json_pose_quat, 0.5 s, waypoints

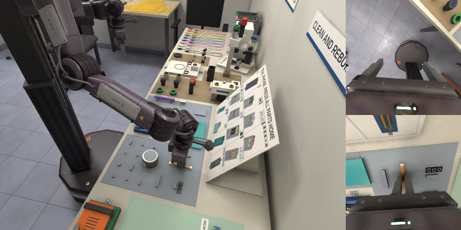R 371 -538 16, 0 0 -100, -53 -85 0, 8. L 269 148 163, 0 0 -100, 0 -100 0, 110. Base. Camera 200 -932 652, 24 70 -68, 95 -30 2
{"right": {"position": [0.371, -0.538, 0.016], "rotation": [0.000, -0.961, 0.276, 0.001], "gripper": 0.008}, "left": {"position": [0.269, 0.148, 0.163], "rotation": [0.000, -1.000, 0.000, 0.001], "gripper": 0.110}, "base": [0.000, 0.000, 0.000]}

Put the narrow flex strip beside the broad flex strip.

{"right": {"position": [0.369, -0.528, 0.030], "rotation": [-0.001, -0.962, 0.274, 0.000], "gripper": 0.005}, "left": {"position": [0.269, 0.149, 0.163]}}
